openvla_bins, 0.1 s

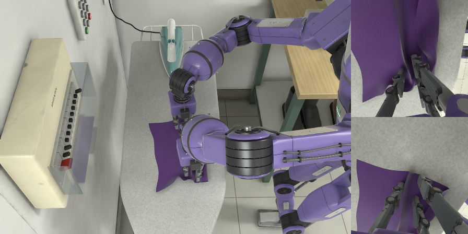R 25 26 1434, 1 59 81, 98 -16 10, 28. L 55 190 1313, 1 59 81, 98 -16 10, 22. Camera 2072, -1 -59 -81

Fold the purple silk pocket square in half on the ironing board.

128 128 128 128 128 128 43 128 128 128 128 128 128 42
